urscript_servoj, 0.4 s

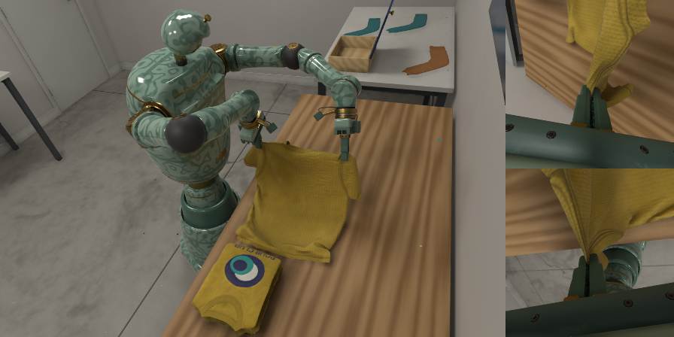R joints 125 29 -110 129 -94 65 76, 344 -39 218, 0 27 -96, 0 -96 -27, 2. L joints 103 9 -99 54 -80 67 20, 642 -36 223, 15 -55 -82, 3 83 -56, 2. Torso joints 307. Base. Camera 785 -870 947, -38 65 -66, 91 40 -13
servoj([2.1777, 0.5143, -1.9123, 2.2570, -1.6422, 1.1408, 1.3264]) # right
rq_move(250) # right
servoj([1.8002, 0.1522, -1.7213, 0.9391, -1.3881, 1.1645, 0.3547]) # left
rq_move(249) # left
set_torso([0.307])
set_base([0.000, 0.000, 0.0000])

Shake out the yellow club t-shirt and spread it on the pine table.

servoj([2.1210, 0.3049, -1.9489, 2.1611, -1.7257, 1.1037, 1.4735]) # right
rq_move(255) # right
servoj([1.7857, 0.2361, -1.7851, 1.0339, -1.4456, 1.1315, 0.3783]) # left
rq_move(255) # left
set_base([0.000, 0.000, 0.0001])
